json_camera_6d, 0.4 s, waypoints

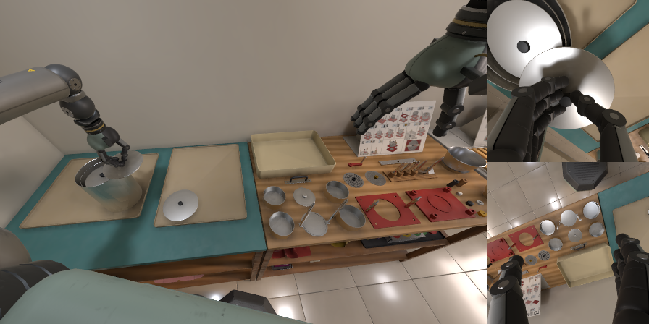R 311 -74 344, 0 68 74, -98 -14 12, 126, tips 0 -75 145, 23 74 147, 0 74 147, -23 74 147. L -489 -11 689, 1 67 74, 64 -57 51, 9, tips 0 12 144, 23 -8 145, 0 -15 147, -23 -8 146. Base. Camera 753, 0 -67 -74
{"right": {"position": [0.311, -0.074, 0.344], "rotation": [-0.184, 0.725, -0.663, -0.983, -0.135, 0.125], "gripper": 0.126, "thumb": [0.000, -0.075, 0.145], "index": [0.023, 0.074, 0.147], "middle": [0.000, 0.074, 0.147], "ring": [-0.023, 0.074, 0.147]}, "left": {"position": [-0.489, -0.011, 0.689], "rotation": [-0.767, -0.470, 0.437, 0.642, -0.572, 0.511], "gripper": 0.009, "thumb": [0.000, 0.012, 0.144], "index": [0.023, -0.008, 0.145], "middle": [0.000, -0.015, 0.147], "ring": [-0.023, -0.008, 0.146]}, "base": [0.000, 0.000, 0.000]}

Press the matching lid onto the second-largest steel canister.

{"right": {"position": [0.311, -0.074, 0.345], "rotation": [-0.184, 0.725, -0.664, -0.983, -0.135, 0.125], "gripper": 0.126, "thumb": [0.000, -0.075, 0.145], "index": [0.023, 0.074, 0.147], "middle": [0.000, 0.074, 0.147], "ring": [-0.023, 0.074, 0.147]}, "left": {"position": [-0.562, -0.016, 0.695], "rotation": [-0.774, -0.467, 0.428, 0.633, -0.575, 0.518], "gripper": 0.000, "thumb": [0.000, 0.007, 0.142], "index": [0.023, -0.008, 0.145], "middle": [0.000, -0.009, 0.145], "ring": [-0.023, -0.006, 0.145]}, "base": [0.000, 0.000, 0.000]}
